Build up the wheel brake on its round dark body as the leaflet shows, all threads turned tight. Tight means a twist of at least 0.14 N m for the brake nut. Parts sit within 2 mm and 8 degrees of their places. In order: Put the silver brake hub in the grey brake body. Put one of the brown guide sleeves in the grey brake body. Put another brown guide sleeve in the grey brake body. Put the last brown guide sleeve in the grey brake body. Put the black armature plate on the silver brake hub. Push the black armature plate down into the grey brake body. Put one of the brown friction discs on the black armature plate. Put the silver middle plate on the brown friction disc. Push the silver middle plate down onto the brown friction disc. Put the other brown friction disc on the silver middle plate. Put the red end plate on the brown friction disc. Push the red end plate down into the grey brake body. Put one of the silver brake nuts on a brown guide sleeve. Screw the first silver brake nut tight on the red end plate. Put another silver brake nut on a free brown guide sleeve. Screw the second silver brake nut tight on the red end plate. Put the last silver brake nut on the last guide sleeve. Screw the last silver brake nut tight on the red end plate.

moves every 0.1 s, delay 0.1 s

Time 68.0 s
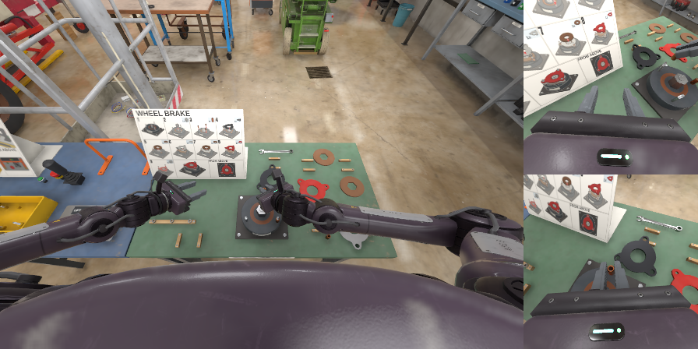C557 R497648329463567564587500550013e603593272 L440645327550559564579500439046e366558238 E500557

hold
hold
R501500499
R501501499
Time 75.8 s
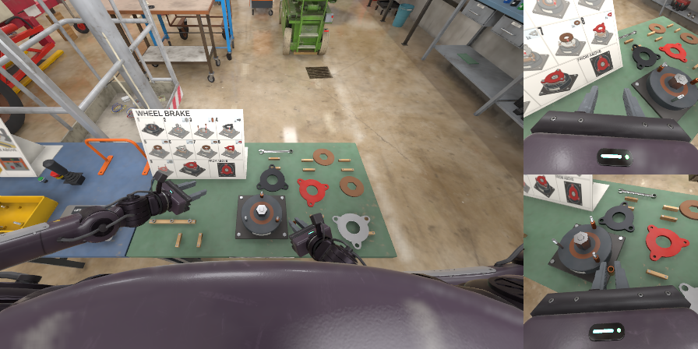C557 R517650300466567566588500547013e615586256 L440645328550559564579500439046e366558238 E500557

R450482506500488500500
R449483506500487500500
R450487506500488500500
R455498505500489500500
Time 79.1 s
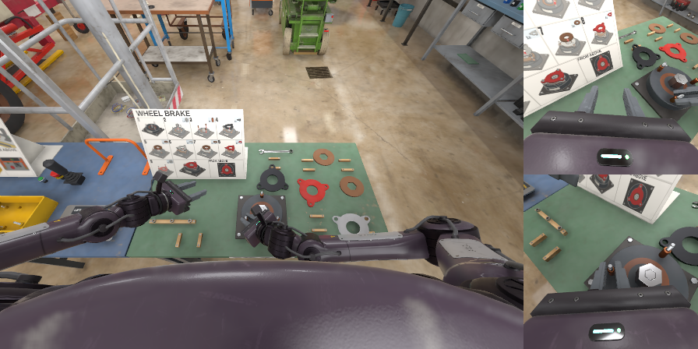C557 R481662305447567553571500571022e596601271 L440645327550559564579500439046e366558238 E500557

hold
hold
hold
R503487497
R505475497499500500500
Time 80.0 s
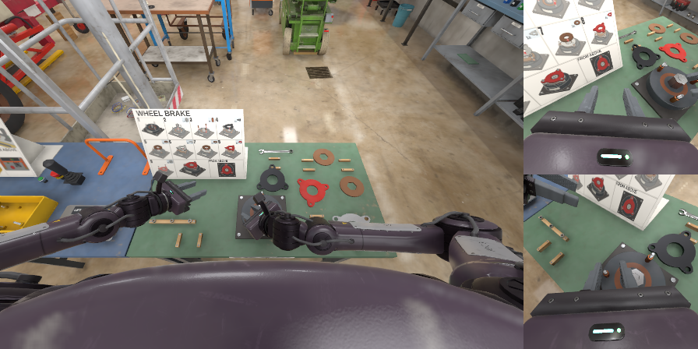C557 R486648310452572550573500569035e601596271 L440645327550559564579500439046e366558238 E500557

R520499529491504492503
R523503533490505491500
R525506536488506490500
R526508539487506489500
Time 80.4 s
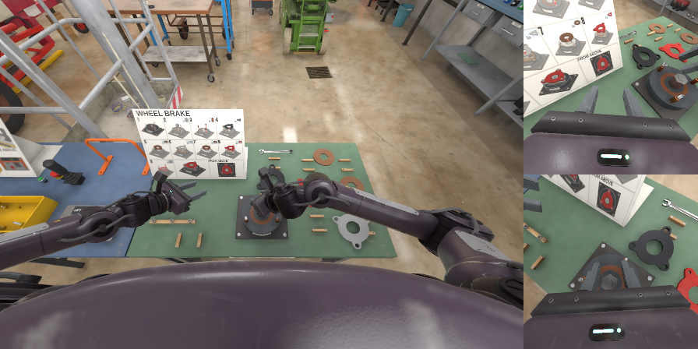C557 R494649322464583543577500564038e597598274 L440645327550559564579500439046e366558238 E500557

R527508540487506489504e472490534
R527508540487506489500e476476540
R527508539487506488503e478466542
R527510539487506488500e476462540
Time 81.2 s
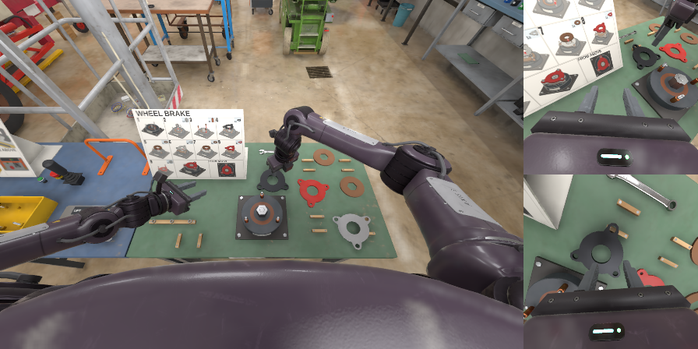C557 R515660355498599512586496551045e576579301 L441645327550559564579500439046e366558237 E500557

R505516505
R502509499
hold
hold
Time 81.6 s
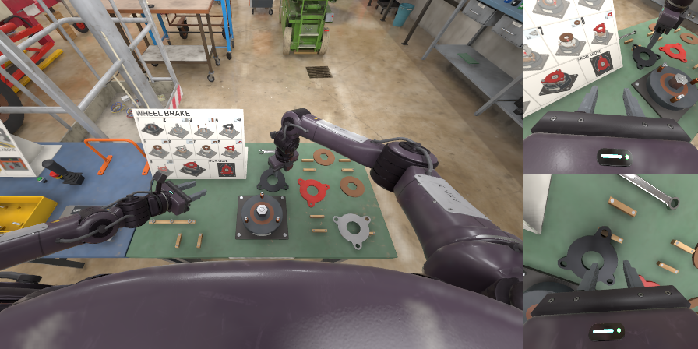C557 R516666358500599510586495550045e570579303 L441645327550559564579500439046e366557237 E500557

hold
R501510500501500500500
R502521501502501501500
R502522501
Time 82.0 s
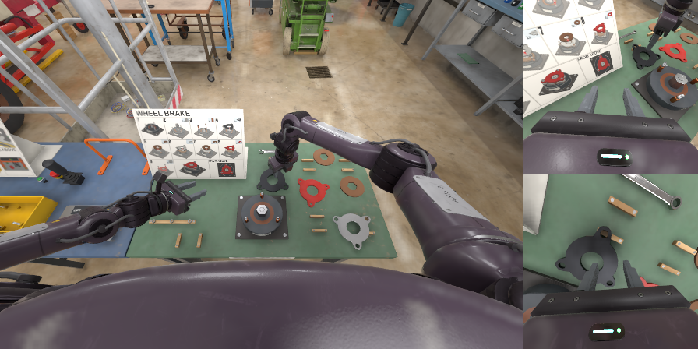C557 R517671358500599511587495549045e570581302 L441645327550559564579500439046e366557237 E500557

R501517501
R500509500
hold
hold
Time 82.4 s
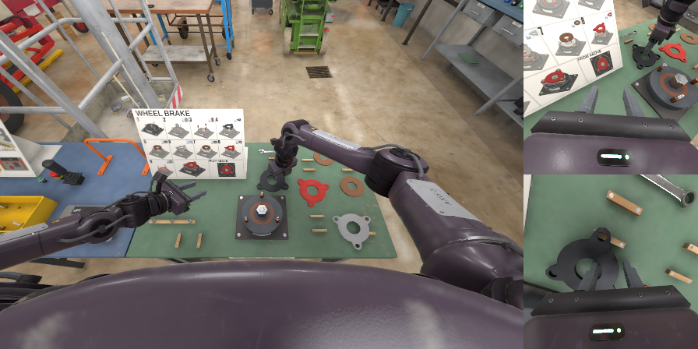C557 R516675359499599512587495549045e568583302 L441645327550559564579500439046e366557237 E500557

R502499498500500500460
R502500499500500500460
R501500499500500500460
hold
R501499498500500500460
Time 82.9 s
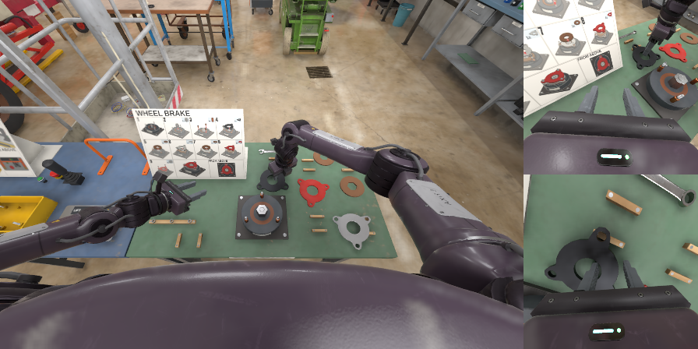C557 R516676359500599512587495549036e568583302 L441645327550559564579500439046e366557237 E500557

R501499499500500500490
R501499499500500500490
R501499499500500500490
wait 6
R501493499
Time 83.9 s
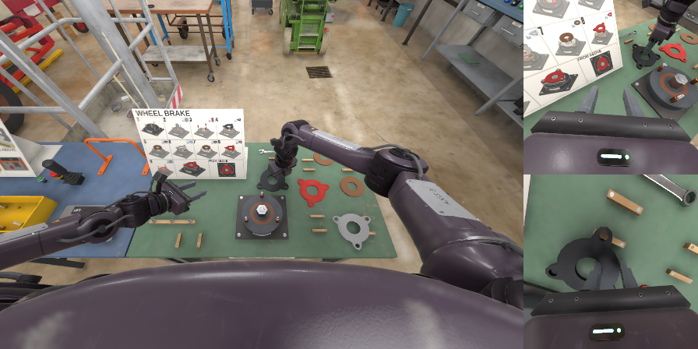C557 R517676359500599511587495549032e568583302 L441645327550559564579500439046e366557237 E500557

R501486499
R500475500
R501465498
R500460497
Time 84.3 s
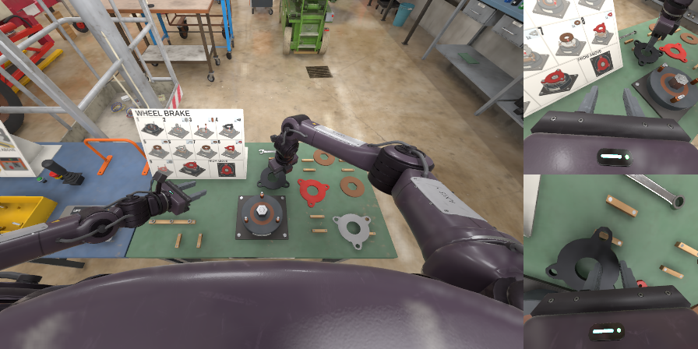C557 R517669358500599512587494549032e569581302 L441645327550559564579500439046e366557237 E500557

R500462495e506483505
R497465488499500501500e506478506
R495469478e508476506
R492478468497500500500e507479504
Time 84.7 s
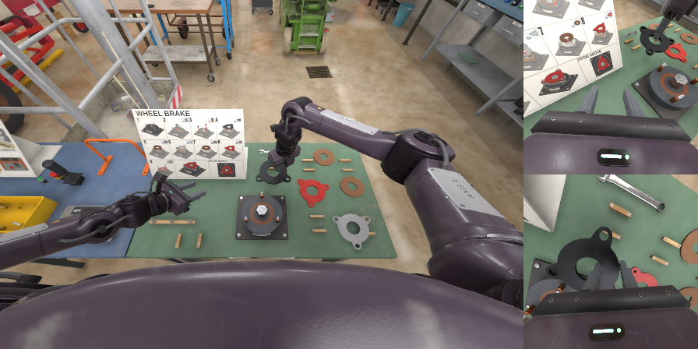C557 R516654355500599511587494549032e573573304 L440645327550559564579500439046e366557237 E500557

R490487461496500500500e505482503
R489494457496499501500e503482503
R489497456496499501500e501479504
R489499456496500501500e497477505
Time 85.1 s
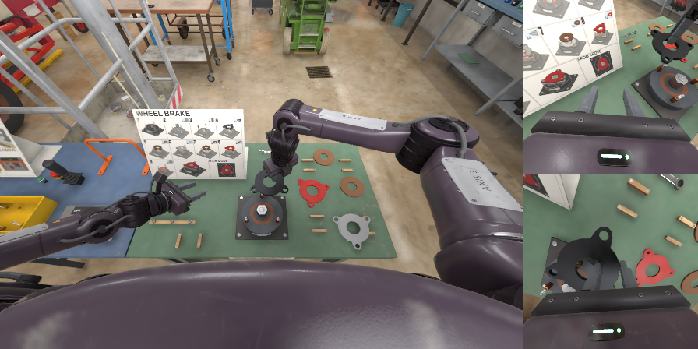C557 R511650338500600507586496550032e577565305 L441645327550559564579500439046e366558237 E500557

R489500456496500501500e493480505
R490502459496500500500e490482505
R491503463497500500500e490486504
R494505474498500501500e494494502
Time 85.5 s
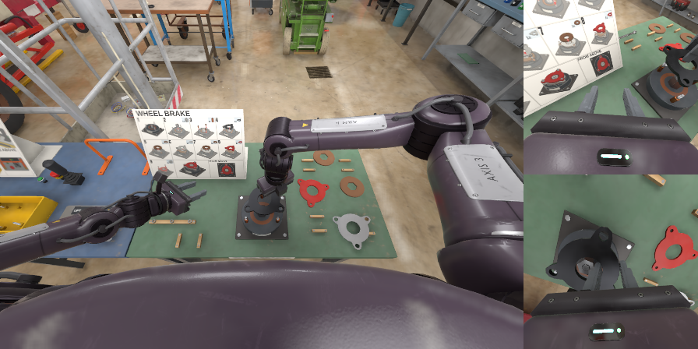C557 R506652319501600502587498550032e573555308 L441646327550559564579500439046e366558237 E500557

R497507484498499501500e496503501
R500505493e497503501
R501500497499500501500
hold
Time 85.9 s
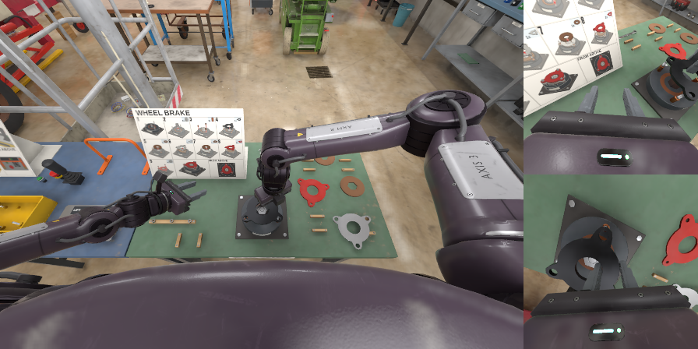C557 R505653315501600500586499551032e572554308 L441644327550559564579500439046e366557237 E500557

hold
R499500498501499502500
R499503498501499503500
R500504498
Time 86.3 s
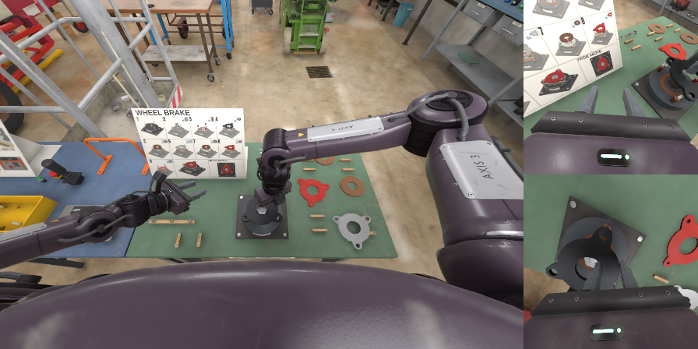C557 R505654315500600501586500551032e572554308 L441644327550559564579500439046e366557237 E500557

R501503499
R501501499
hold
hold
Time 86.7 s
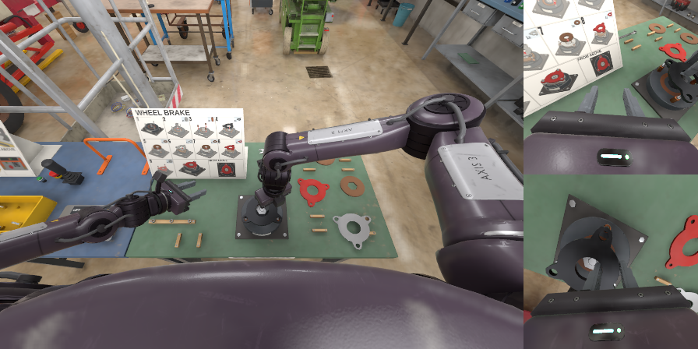C557 R505656315499600501586500551032e572556308 L441644327550559564579500439046e366557237 E500557

R500499498500500500513
hold
hold
R501498499
hold
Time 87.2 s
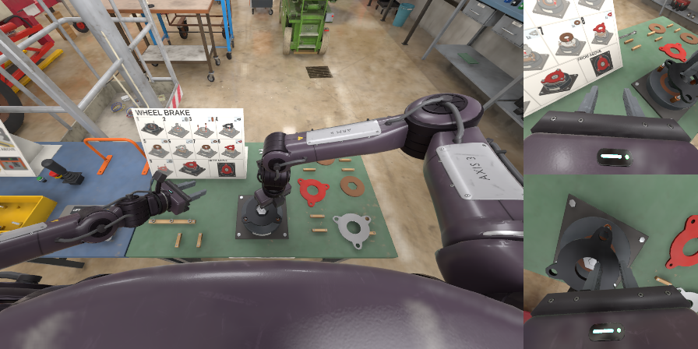C557 R504656315499600501586500551038e572556308 L441644327550559564579500439046e366557237 E500557

hold
hold
hold
R502490498501498501500 L510501492497502504500
R504481495502496502500 L520503485493505508500
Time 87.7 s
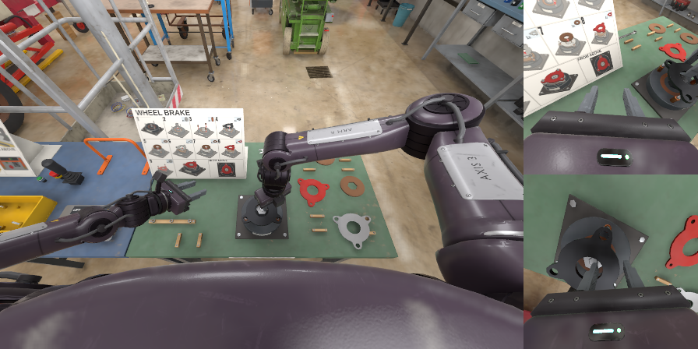C557 R504656315499600501586500551045e572556308 L441644327550559564579500439046e366557238 E500557

R508483490503492503500 L526503480492507510500
R512491484504487504500 L528503477491508511500
R513497482505485504500 L528504477490508511500
R513499482505485504500 L528504477489508512500
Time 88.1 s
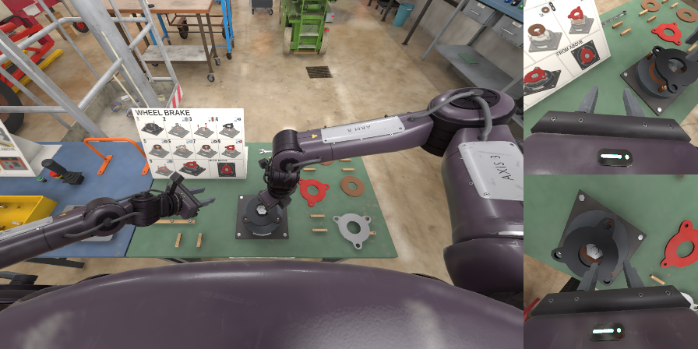C557 R507649311494600505579502562045e580552306 L451646319546572552573503431046e367563238 E500557

R512501483504484505500 L528504477489508512500
R512502483504485505500 L527504477490508512500
R510501483504487505500 L528504477490508512500
R509501485504488504500 L528503477489508512500e535542542
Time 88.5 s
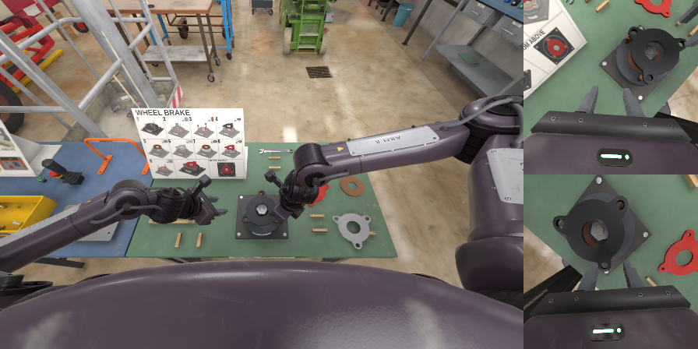C557 R513650303484598510560501580045e593552299 L464648309536588532562503422046e376586249 E500557

R507501489503491503500 L525503479490508511500e537529547
R505500492502494502500 L523503481491507510500e534516549
R503500495 L518502485493505508500e526499548
L512501489495504506500e516485542
